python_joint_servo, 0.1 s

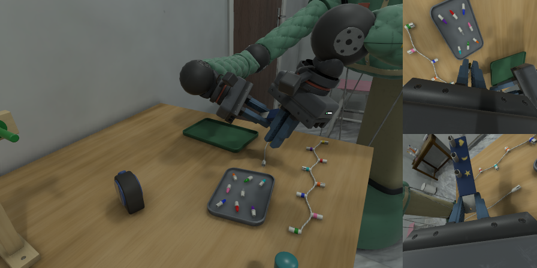R joints 63 -8 -57 53 108 -103 124, 752 323 866, -75 45 -49, 66 60 -46, 22. L joints 66 68 -66 101 85 -69 43, 816 463 889, 33 -26 -91, 18 -93 33, 8. Torso joints 597. Camera 1061 848 1132, -22 -86 -46, -96 27 -6
right.servo_j([1.102, -0.142, -0.998, 0.921, 1.882, -1.790, 2.173])
right.gripper.move(0.022)
left.servo_j([1.155, 1.189, -1.153, 1.758, 1.477, -1.198, 0.758])
left.gripper.move(0.008)
torso.move(0.597)

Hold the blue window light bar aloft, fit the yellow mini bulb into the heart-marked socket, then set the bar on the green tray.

right.servo_j([1.103, -0.144, -0.998, 0.917, 1.882, -1.791, 2.170])
right.gripper.move(0.000)
left.servo_j([1.091, 1.293, -1.105, 1.891, 1.532, -0.952, 0.568])
left.gripper.move(0.006)
